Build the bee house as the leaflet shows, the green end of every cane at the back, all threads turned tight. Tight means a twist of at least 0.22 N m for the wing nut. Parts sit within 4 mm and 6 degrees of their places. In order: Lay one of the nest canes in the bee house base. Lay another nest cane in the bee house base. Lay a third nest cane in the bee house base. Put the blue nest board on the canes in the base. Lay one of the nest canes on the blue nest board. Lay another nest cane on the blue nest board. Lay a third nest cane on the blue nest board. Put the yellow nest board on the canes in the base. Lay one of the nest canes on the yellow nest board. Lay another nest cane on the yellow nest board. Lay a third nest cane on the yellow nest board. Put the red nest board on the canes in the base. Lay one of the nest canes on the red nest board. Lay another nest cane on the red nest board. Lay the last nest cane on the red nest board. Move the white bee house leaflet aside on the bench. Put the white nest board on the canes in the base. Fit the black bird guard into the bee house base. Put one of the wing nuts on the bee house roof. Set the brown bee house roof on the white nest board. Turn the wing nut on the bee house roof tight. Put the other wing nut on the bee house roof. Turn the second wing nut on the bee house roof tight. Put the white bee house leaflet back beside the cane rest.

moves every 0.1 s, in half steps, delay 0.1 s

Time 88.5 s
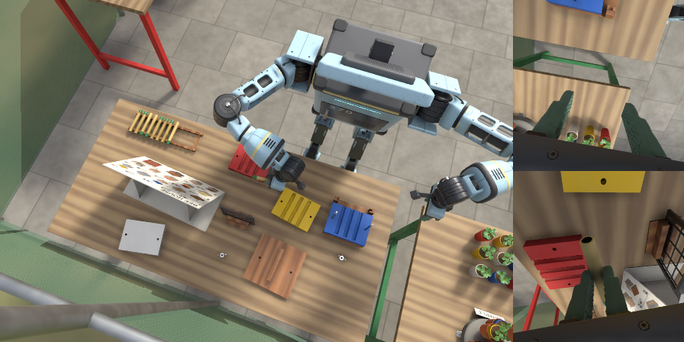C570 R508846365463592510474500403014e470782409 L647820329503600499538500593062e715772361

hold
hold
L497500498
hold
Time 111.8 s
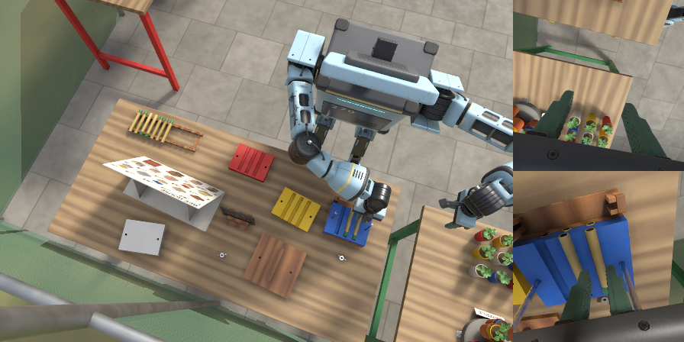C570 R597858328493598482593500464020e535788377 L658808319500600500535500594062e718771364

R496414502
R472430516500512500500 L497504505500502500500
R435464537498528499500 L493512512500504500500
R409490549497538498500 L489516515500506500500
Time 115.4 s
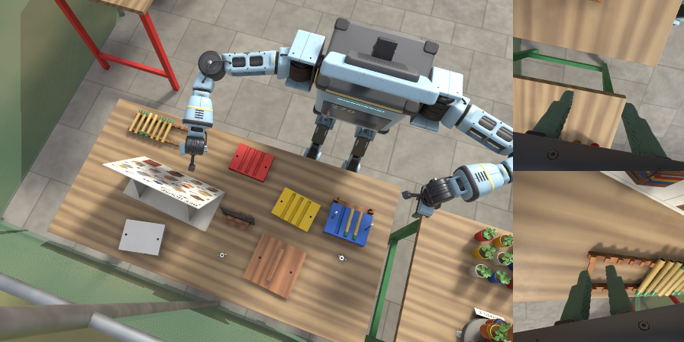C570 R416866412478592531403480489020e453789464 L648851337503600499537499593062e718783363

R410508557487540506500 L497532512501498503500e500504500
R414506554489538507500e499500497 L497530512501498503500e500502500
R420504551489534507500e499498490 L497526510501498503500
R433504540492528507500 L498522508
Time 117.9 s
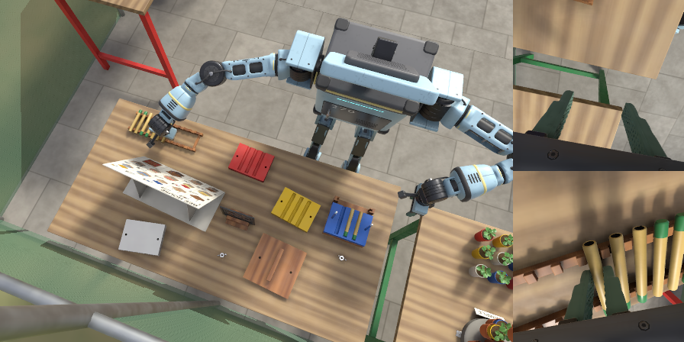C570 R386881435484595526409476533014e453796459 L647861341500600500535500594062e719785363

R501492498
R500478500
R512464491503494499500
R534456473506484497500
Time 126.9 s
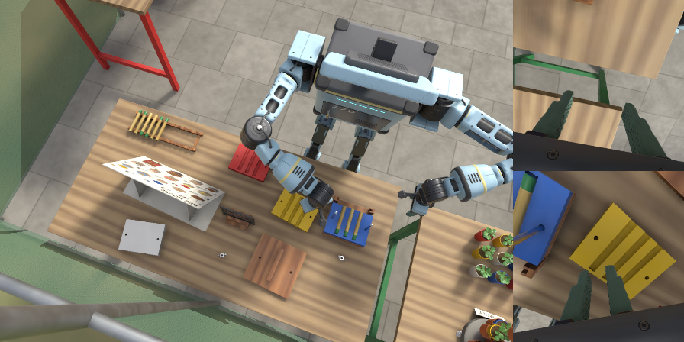C570 R547857341498600505405500469020e493783389 L647861341500600500535500594062e719785363

R458538513496582500500
R461534512496576500500e472508521
R467528509496562502500
R478518506496542502500
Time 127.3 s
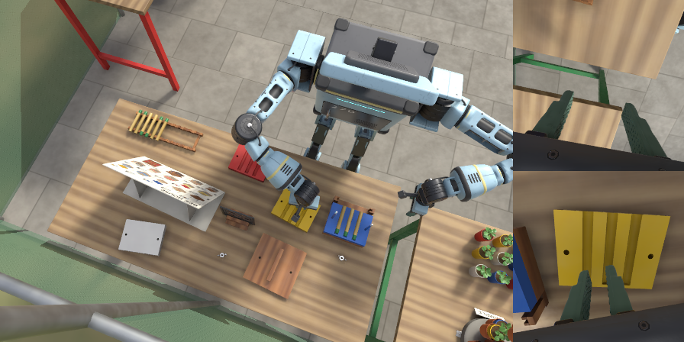C570 R537865344500600501406500535020e484786395 L647860341500600500535500594062e719785363

R489512503497524501500
R496504500500510500500
hold
hold
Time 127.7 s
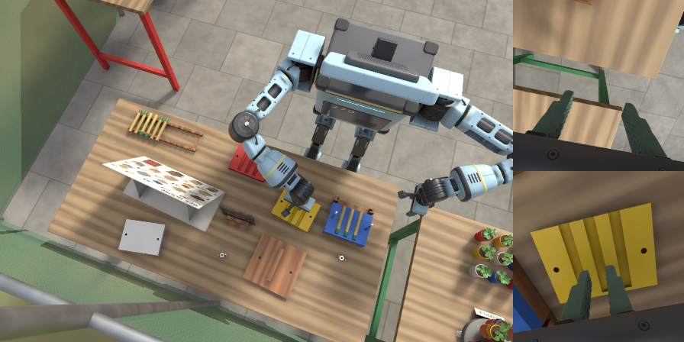C570 R534868344500600500413500550020e483787396 L647861341500600501535500594062e719785363

hold
R502510501500500500540
R502520501500500500540
R500526500500500500540
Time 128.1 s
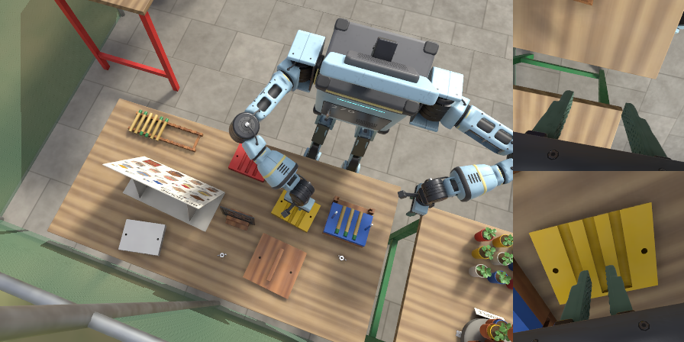C570 R535869344500600500413500550020e483787396 L647861341500600500535500594062e719785363

R498528499498498499540
R500532500498498499540
R500532500500500500535
R500530500
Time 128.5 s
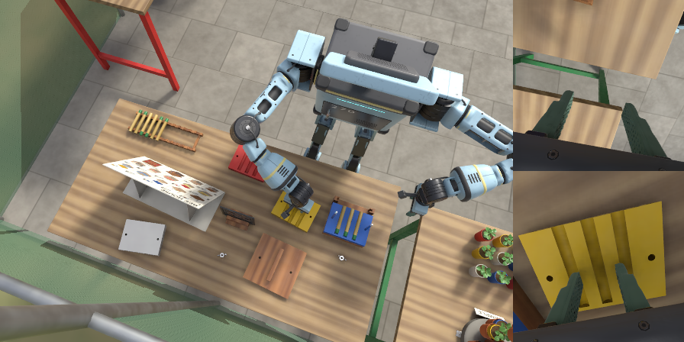C570 R534876344500600500413500549056e484792395 L647861341500600500535500594062e719785363

R500526500
R500514500
hold
hold
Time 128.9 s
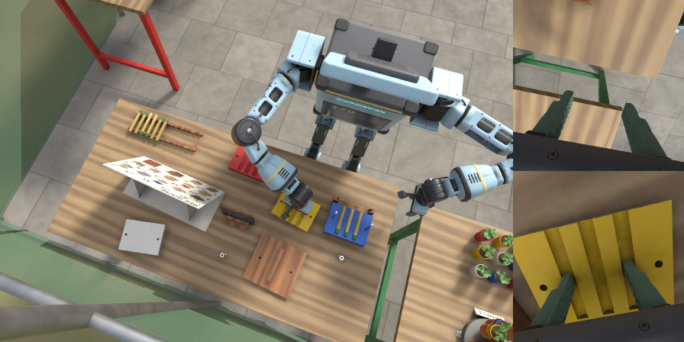C570 R534880344500600500413500549063e485794395 L647861341500600500535500594062e719785363

R500500500500500500460
R500500500500500500460
R500500500500500500460
R500500500500500500490
R500492500500500500490
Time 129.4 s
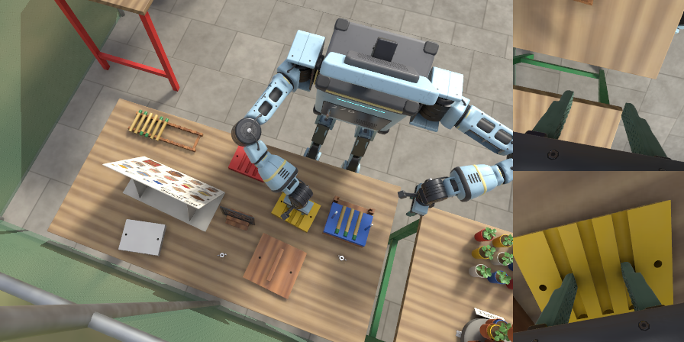C570 R534880344500600500413500549056e485794395 L647861341500600500535500594062e719785363

R500478500500500500490
R501456498500490500500
R503436499497474501500
R503428499496452502500e492452507
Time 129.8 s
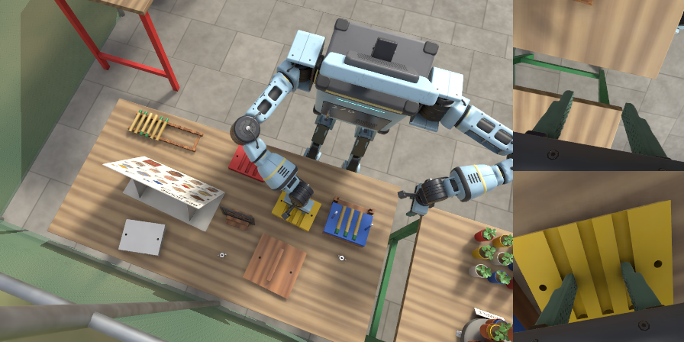C570 R535871344500600499409500541056e483789396 L647861341500600501535500594062e719785363

R505430496495432501500e493454508
R507436495494422499500e490464510
R509442496494420499500e489472512
R511444497494418499500e492476509
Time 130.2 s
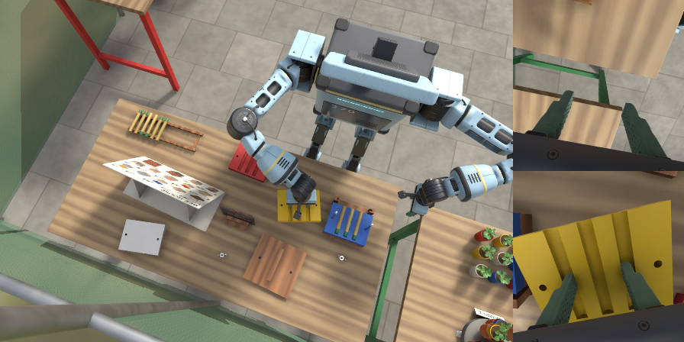C570 R536859343501600495400501493056e482782397 L647861341500600501535499594062e719785363

R516440493492418498500e495476509
R524444491493418496500e498482503
R532444488494418494500e506484497
R540444486496418495500
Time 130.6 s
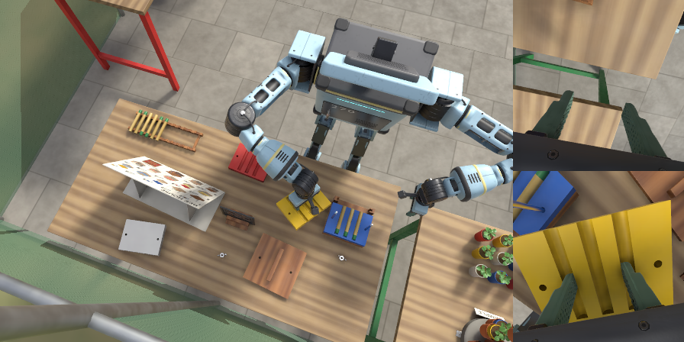C570 R540846342508599492423500436056e481777399 L647861341500600501535499594062e719785363

R548444484496418495500
R558456483499418497500
R566464478500418500500
R571472476499418502500
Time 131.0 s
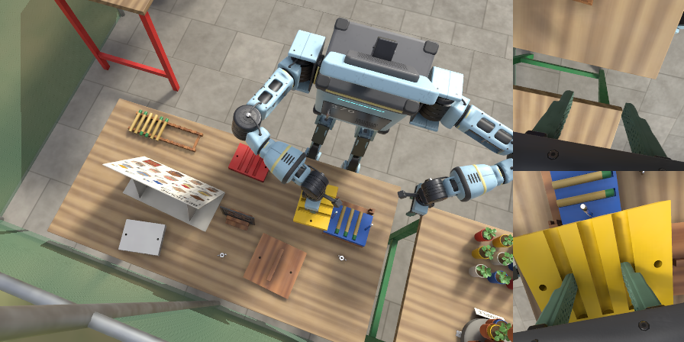C570 R552835338514599497476500403056e486775394 L647861341500600501535500594062e719784363

R577480475500418504500
R578486473498418508500
R575492474497418510500
R570496475495418509500
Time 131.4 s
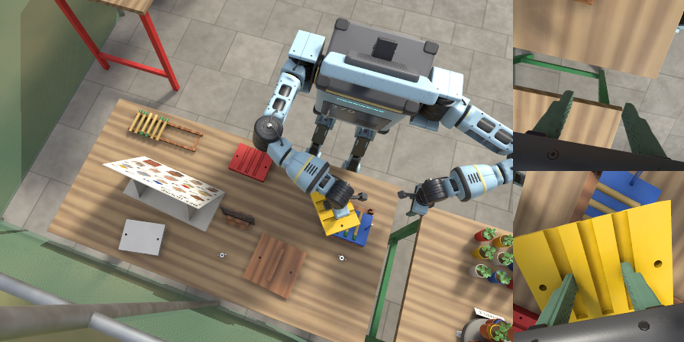C570 R568831333509599504538500408056e504775384 L647861341500600501535500594062e719784363

R564500477493418508500
R560502479492422507500
R555504481493428505500
R540510486494444503500
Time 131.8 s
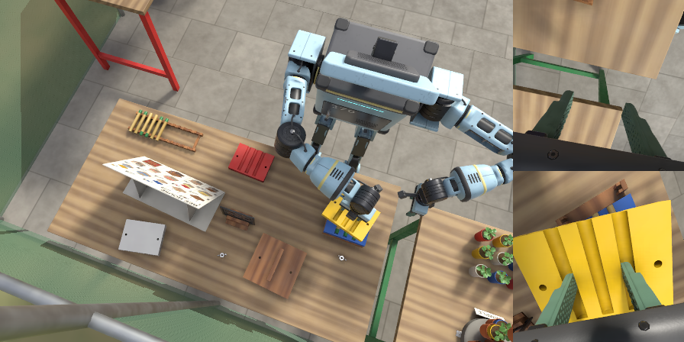C570 R584832327501600502588500452056e526777378 L647861341500600500535500594062e719784363

R523518492496468502500
R508516498500488500500
hold
R498500499498500499500
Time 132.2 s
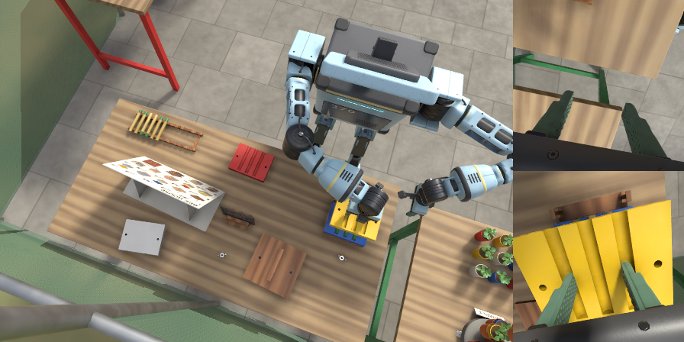C570 R587835326500600501594500465056e529778377 L647861341500600501535500594062e719784363

hold
hold
R500510500
R499520502500502500500
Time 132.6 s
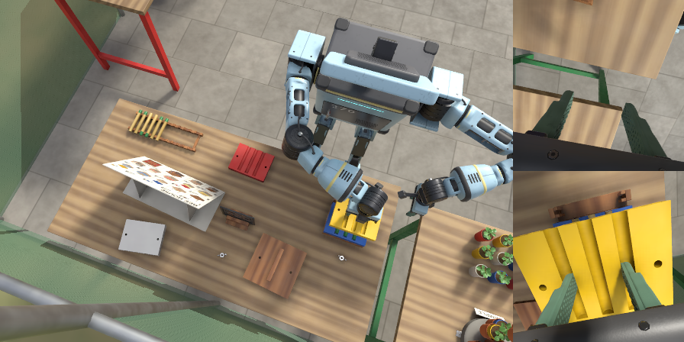C570 R587835326500600500594500465056e529778377 L647861341500600500535500594062e719784363

R499526502
R500524500501502498500
R502524501e501506498
R500524500
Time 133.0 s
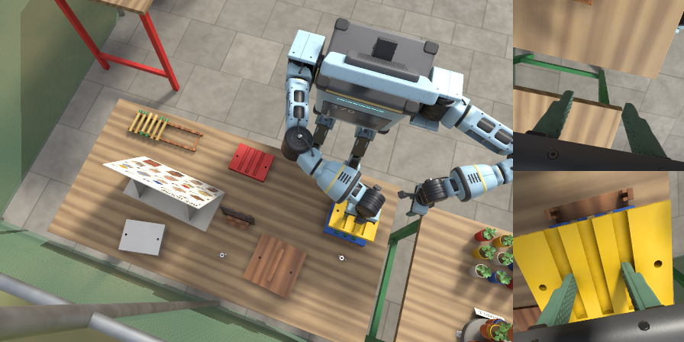C570 R587841326501600500593499464056e528781377 L647861341500600501535500594062e719784363

R500522500
R500520500
R499514502
hold
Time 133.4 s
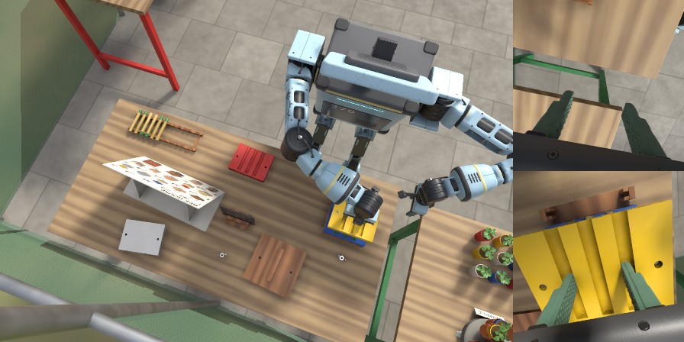C570 R587845326502600500593498464056e528783377 L647860341500600500535500594062e719785363

hold
hold
R502496501
R502490501
R500490500
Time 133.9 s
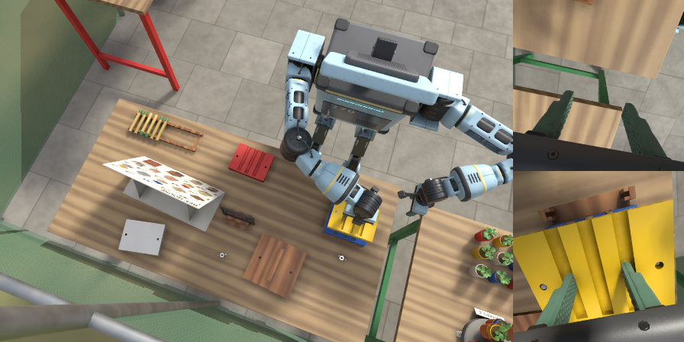C570 R587845326501600500593499464056e528783377 L647861341500600501535499594062e719785363

hold
R498500499
hold
R501502498
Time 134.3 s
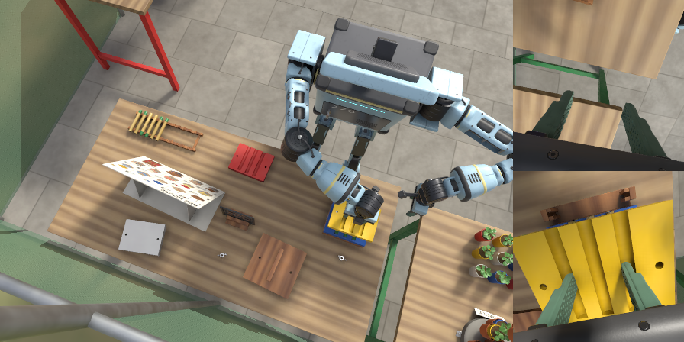C570 R587844326501600500593499464056e528783377 L647861341500600500535500594062e719785363

hold
R503500499
R502500501500500500500
R503500502
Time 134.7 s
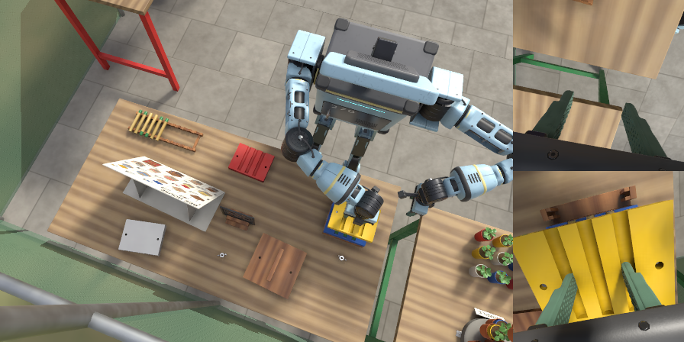C570 R587844326500600500593500464056e529783377 L647861341500600500535500594062e719785363

hold
R501500503
hold
R497500501
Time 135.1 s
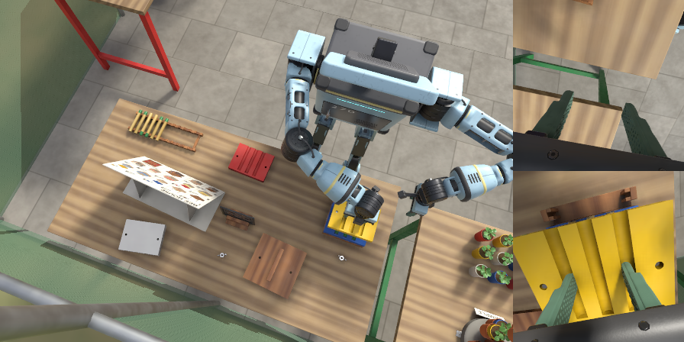C570 R587845327500600500593500464056e529783377 L647861341500600501535500594062e719785363

R498500499
R499504497
R503506499
R502504501
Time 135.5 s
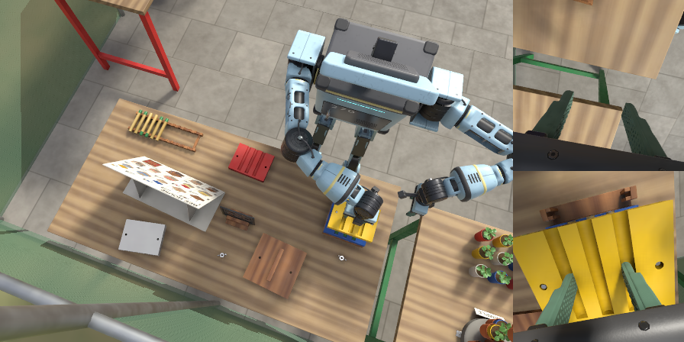C570 R587845326501600501593500464056e529783377 L647861341500600501535500594062e719785363

R500500500
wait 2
R500510500
R500526500
R500544500
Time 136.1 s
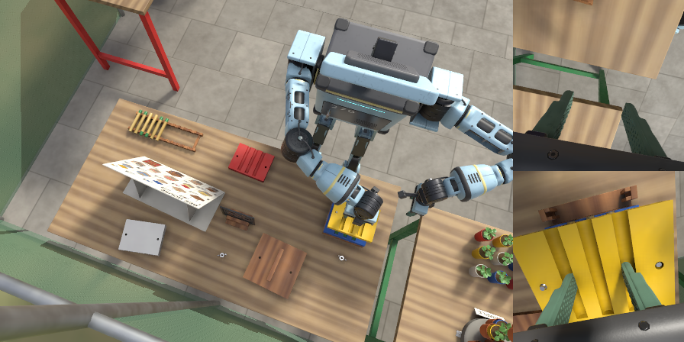C570 R587847326501600501593500464056e529784377 L647861341500600500535500594062e719785363

R500556500
R500560500
R500558500
R500544500
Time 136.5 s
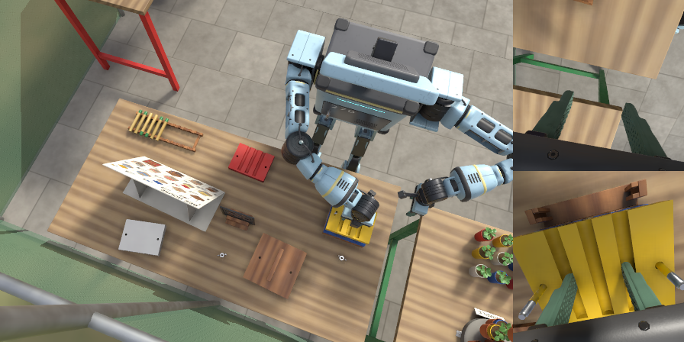C570 R587858326501600501593500464056e530791377 L647861341500600501535500594062e719785363

R502526501
R500510500
R500504500
hold
